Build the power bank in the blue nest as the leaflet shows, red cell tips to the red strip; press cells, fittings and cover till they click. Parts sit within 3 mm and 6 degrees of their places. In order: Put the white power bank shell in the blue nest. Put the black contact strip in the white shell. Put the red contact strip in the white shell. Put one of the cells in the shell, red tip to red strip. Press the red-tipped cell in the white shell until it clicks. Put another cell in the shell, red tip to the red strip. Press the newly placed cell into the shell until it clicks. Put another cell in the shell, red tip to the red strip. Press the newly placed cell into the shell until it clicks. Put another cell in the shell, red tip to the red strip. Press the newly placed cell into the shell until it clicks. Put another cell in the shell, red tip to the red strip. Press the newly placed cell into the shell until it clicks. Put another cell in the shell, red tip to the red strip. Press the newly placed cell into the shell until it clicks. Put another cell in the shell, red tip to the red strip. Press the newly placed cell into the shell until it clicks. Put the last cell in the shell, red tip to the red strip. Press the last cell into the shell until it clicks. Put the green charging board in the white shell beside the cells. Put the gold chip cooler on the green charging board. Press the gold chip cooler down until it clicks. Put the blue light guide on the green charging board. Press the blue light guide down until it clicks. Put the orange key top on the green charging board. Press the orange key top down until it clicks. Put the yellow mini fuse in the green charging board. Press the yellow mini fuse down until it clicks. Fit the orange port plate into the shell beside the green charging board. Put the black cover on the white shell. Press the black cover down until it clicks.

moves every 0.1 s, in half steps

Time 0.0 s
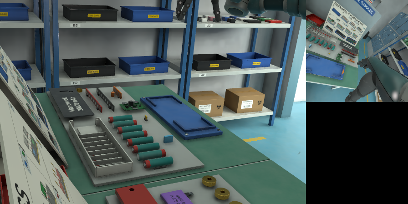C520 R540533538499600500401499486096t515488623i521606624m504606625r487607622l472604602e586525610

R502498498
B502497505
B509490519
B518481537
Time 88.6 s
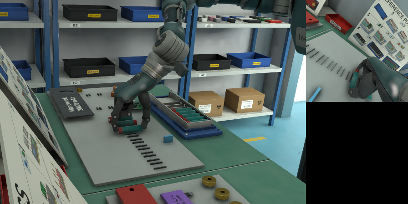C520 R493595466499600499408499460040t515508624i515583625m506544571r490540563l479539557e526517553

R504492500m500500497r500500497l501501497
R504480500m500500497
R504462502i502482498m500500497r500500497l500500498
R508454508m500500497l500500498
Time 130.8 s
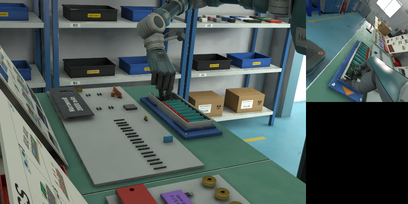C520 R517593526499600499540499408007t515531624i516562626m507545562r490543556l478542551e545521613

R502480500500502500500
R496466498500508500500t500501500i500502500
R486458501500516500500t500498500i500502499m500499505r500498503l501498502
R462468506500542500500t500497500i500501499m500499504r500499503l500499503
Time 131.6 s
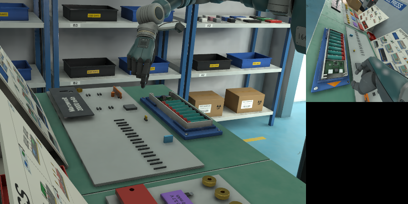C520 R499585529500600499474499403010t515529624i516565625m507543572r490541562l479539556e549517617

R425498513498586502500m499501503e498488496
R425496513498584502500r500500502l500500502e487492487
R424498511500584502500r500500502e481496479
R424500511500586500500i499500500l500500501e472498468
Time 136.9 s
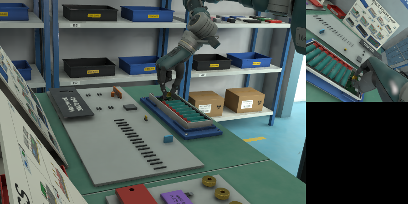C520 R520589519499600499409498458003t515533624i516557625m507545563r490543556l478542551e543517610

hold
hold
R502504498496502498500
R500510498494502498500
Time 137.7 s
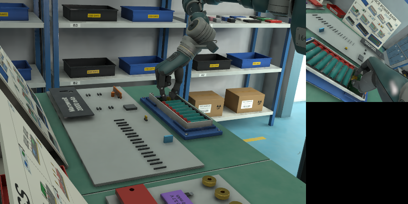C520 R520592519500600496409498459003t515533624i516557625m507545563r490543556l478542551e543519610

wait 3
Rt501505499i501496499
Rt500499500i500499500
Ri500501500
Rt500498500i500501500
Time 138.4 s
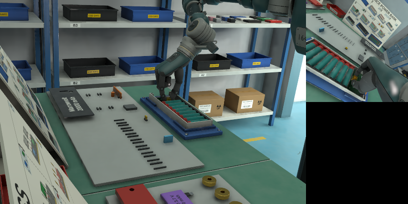C520 R520593519500600496409498459005t515531624i516558626m507545563r490543556l478542551e543519610

Rt500498500i500502500
Rt500497500i499503500
Ri499504500
Ri499505500m500500502r500499502l500499501
Ri499505500
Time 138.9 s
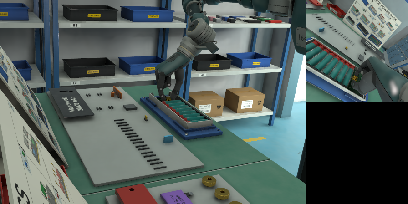C520 R520593519500600496409498459008t515530624i515561625m507545563r490543556l478541551e543519610

Rt500498500i499505500l500500501
R502492500i499505500
R502478500t500498500
R500474498t500504501i500498501m499499510r500498509l501498508
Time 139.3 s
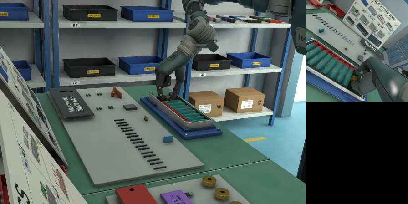C520 R520591519500600496409498459013t515528624i515566625m507545564r490542557l478541552e544518611

R498480496502498502500i500497501
R494492494504498502500t500504500i500496500
R486500493t501508498i501492498m500500502r500500501l500500501
R486504493502500500500t500501500i500497500
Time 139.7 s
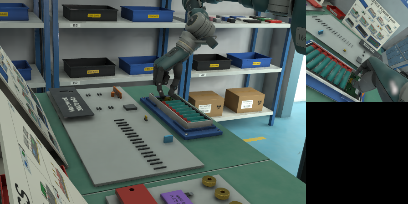C520 R518589518499600498409498458004t515533624i515561625m506543574r490540566l479539560e543517610

R494506496
R500514500
R500524502t500499500e498504496
R498526502r500500501
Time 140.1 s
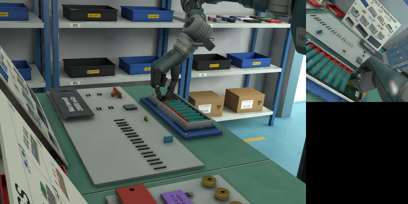C520 R516590518499600498409498458004t515533625i515561626m506543574r491540566l479539559e542518609

R498526504
hold
hold
R500516502
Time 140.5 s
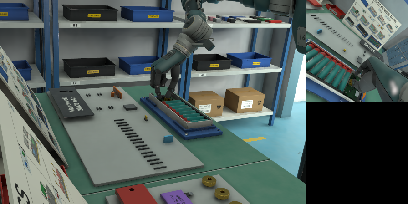C520 R516590518499600497409498458004t516533624i515561626m506543574r491540566l479539559e542517609

R504504500t499499501
R504492498
R504484498t499498501
R506482498
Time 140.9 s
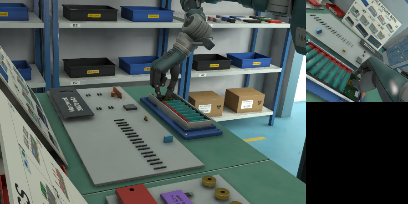C520 R516589518500600498409499458005t515532625i515561626m506543574r491540566l479539559e542517609

hold
Rt500501500
hold
hold
R501488486
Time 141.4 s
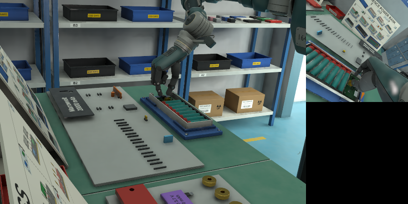C520 R517588518499600498409498458004t515533625i515561626m506543574r491540566l479539559e542517609

R502480468t500499500i500501500
R504484434t500493500i500507500
R504494406t500490500i500510500e448494409
R505498389e447496389
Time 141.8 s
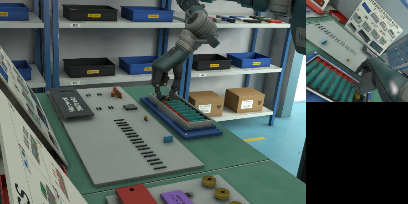C520 R517585503499600498409499458015t515526625i516568626m506543574r491540566l479539559e535515597

R503498390e455496388
R506498391e465500392
R506496391e474500393
R506502391e482510393
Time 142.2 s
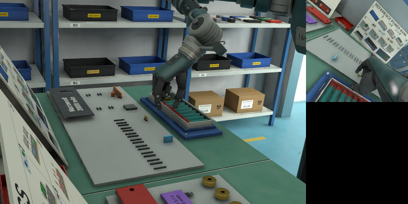C520 R517585480499600498409499458019t515523625i516570626m506543574r491540566l479539559e527515573

R504498392e490510394
R506500393e498510394
R504502402500500502500e502510404
R504512428e506510426
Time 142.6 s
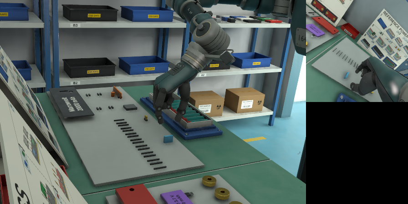C520 R518586459499600499409499458019t515523625i516570626m506543574r491540566l479539559e527517552

R503524458
R503524482
R502516494
R502508500500500500500
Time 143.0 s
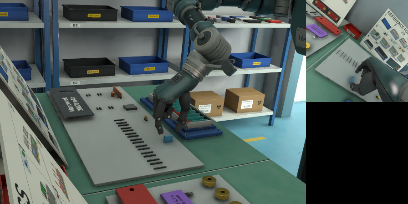C520 R518590456499600499409499458019t515523625i516570626m506543574r491540566l479539559e527519546

hold
hold
R502512498
R502524498t500506500i499496500
R504524500t500508500i499494500
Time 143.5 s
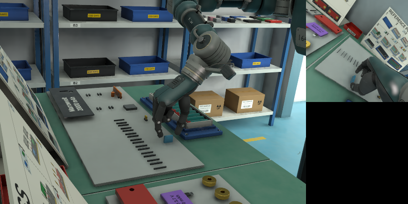C520 R518593456499600499409499458018t515524625i515570626m506543574r491540566l479539559e527521545

R504514500t500508499i500493499
R502506500t500503499i500496499
R502502500t501506498i501493498m500500499r500500499
Rt501510497i501490497m500500497r500500497l501500497
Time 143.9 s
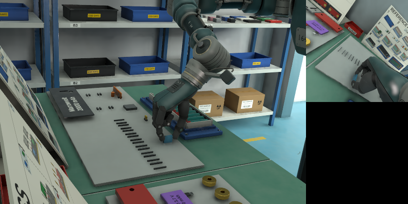C520 R518595456499600499409499458009t515530624i515565625m506543574r491540566l479539559e528522545

Rt501512497i502489497
R502498500t501511497m500500497r500500497
R502490500m500500497r499500497l500500498
R502478500m500500497l500500498
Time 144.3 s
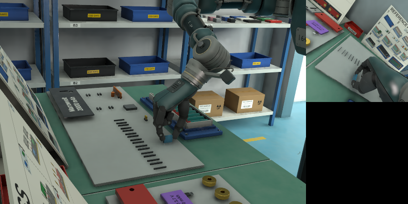C520 R518594456499600499409499458008t515531624i516564625m506543570r490540562l479539556e528522545

R502466500m500500497r500500497l500501498
R502458506
R504458534m500500497r500501497l500501498
R504462566
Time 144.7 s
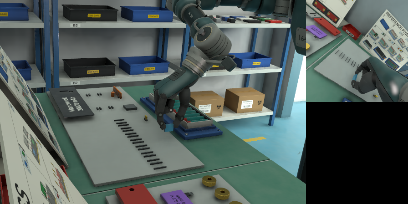C520 R518586458499600499409499458008t515531624i516565625m506543566r490540559l479540554e527518549

R504478594m500500497r500501497l500501498
R502492602
R502500604e508486600
R504502604m500501499r499501499l500501499e514480603
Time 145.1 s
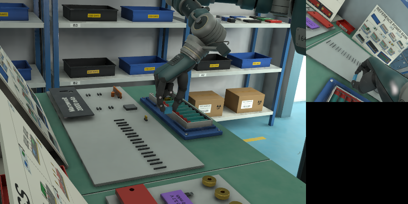C520 R518584479499600499409498458008t515531624i516565625m506543564r490541557l478541552e527516569

R504500604
R504500604
R502500604
R502500604500500500500
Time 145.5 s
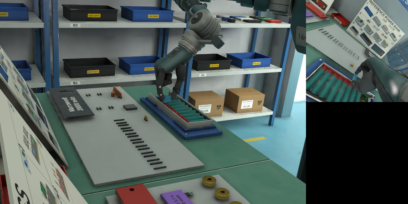C520 R518584501499600498409498458009t515531624i516565625m506544563r490542556l478542551e533515592

R504500600
R504502594e562500598
R502508572e550500571
R503516546
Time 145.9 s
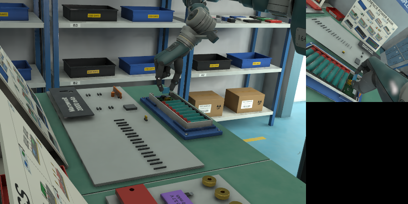C520 R518585520499600498409498458009t515531624i516565625m506544563r490542556l478542551e544515612

R503518520
R502514506
R502506500
hold
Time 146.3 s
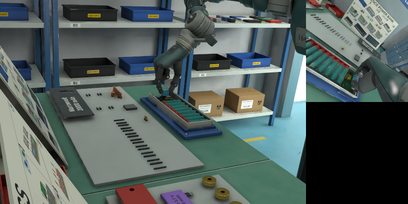C520 R518588523499600498409498458009t515531624i516565625m506544563r490542556l478542551e546517614

hold
R504504498498500500500
R504510498498500498500
R504514500
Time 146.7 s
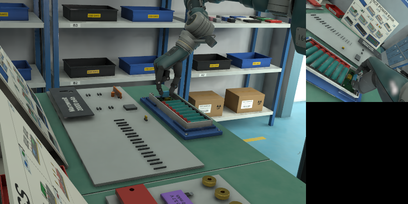C520 R518589523499600497409498458009t515531624i516565625m506544563r490542556l478542551e546517614

R502514500t502511497m500501500r500501500
R502512500
R502508500
R502504500
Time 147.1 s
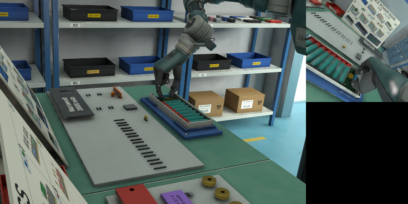C520 R518591523500600497409499458009t516531624i516564625m506545563r490543556l478542551e546518613

hold
hold
Rt500506499i500494499
Rt499500500i500499500
Rt500499500i500501500
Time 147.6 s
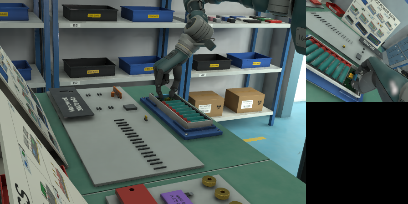C520 R518591523500600497409499458011t516529625i515565625m506545563r490543556l478542551e546518614

Rt500499500i500502500
Rt500499500i500503500
R504500498t500498500
hold
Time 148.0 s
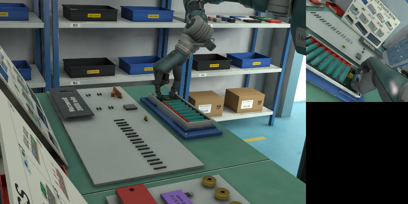C520 R518592523500600497409499458014t516528625i515567625m506545563r490543556l478542551e546518613

Rt500498500m500500501r500500501l500500501
Rm500499505r500499502l501498503
Rt500499500m500498507r500498506l501497504
R502490500t500499500m500498508r500499504l500499503
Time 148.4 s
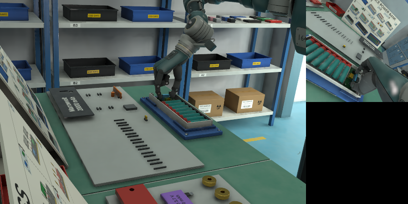C520 R519592523500600497409499458015t515526625i515568625m506544567r490541559l478540554e546518613

R502476498m500499504l500500502
R502472498m500500502r500500502l500500502
R502482500m500500502
R502492500502498502500r500500502l500500502
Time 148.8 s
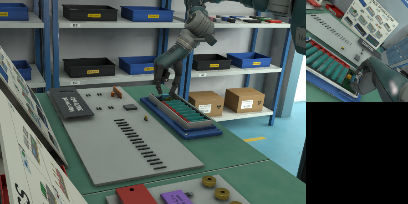C520 R519588523500600497409499458015t515525625i516568626m506543572r490541563l478540556e546517614

Rr500500502
Rm500501501r500500502l501500502
Rr500500502
Rt500506500i500495500r500499502l501499502
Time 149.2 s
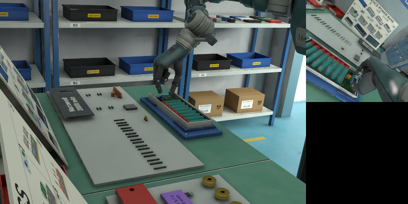C520 R518587523499600498410498457016t515525625i516568626m507543574r490541565l479540559e546517614

hold
Rt500506500i500495500
Rt500505500i500495500
Rt499505500i500495500
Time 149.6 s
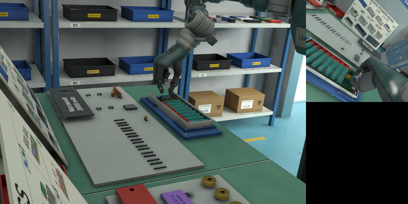C520 R518587523499600498410498457006t515532625i516563626m507544574r490540566l479539560e546517614

Rt499505500i500494500
Rt500505499i501495499r500500499l500500499
Rt501513495i502487495m500500498r500500497l500501498
Rt500501500i500499500m500500501r500501500l500501500
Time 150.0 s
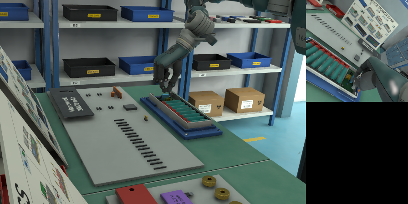C520 R518587523499600498410498457000t515540623i517554624m507544573r490540565l479539559e546517614

Rt500497501m500500501r500500501l500500501
R502502500
R502506500
R502514500
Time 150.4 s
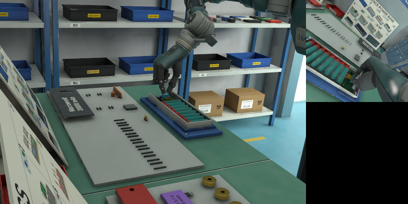C520 R518588523499600498410498457000t515537624i516556625m507544574r490540566l478539560e546517614

R502526502
R502528504
Ri500501500
hold
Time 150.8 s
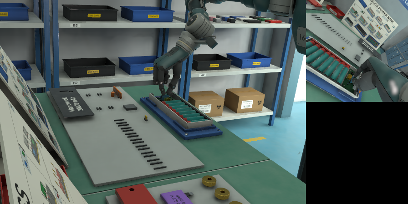C520 R518589523498600497410497457000t515537624i516556625m507544574r490540566l478539560e546518614

hold
R502518504
R502504502t500505499i500496499m500500499r500500499l501500499
R504492500502502498500t500509497i501492497m500500497r500500497l501500497e498490500
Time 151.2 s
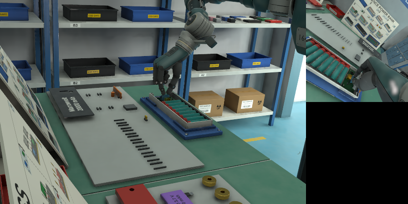C520 R518589523499600498410498457000t515537624i516555625m507544574r490540566l479539559e546518614

R504484500t501510497i502491497
R504482498t501507498i501496499m500500497r500500497l501500497
Rt500497501i499505502m500500502r500500502l500500502
Rr500500502l500500502
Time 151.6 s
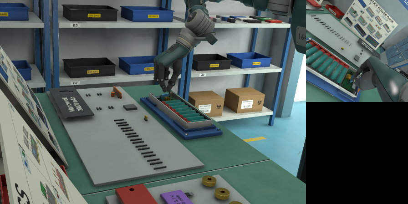C520 R518587523499600498409498458000t515539624i517554625m507544572r490540564l479539558e546516614

Rl500500503
Rr500500501
Rt500494500i499506500r500500501
Rt500489500i499511500
Rt500486500i499513500
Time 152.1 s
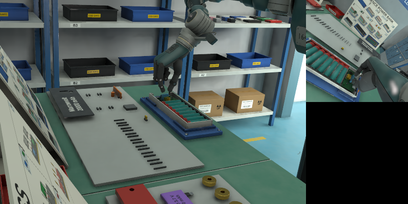C520 R518587523499600498409498458005t515533624i515561625m507544574r490540566l479539560e546516614

Rt500490500
Ri500505500
hold
hold
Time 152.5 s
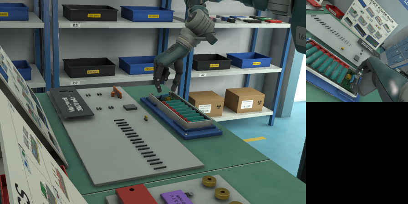C520 R518587523499600498409498458019t515523624i515571626m507544574r490540566l479539560e546516614

hold
R500502498502498496500
R496508496504492492500
R494512496505490490500
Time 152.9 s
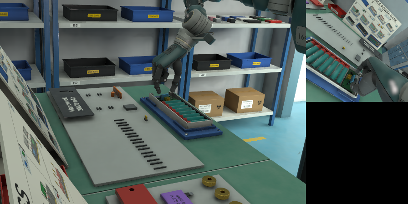C520 R518588523502600499410501456020t515523624i515571626m507544574r490540566l479539560e546516614

R498518498
R502518500t500505500i500495500
R504514500
R502508500t500505500i500494500
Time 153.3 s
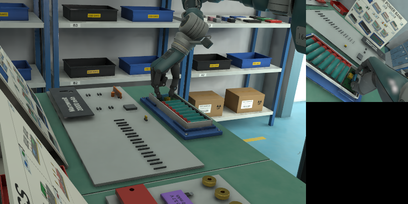C520 R518591523505600501412505453013t515527624i515567626m507544574r490540566l479539560e545517613

R502502498t500504500i500494500
Rt500504500
Rt500502500i500497499
Rt501507498i501492497m500500498r500500498l500500498
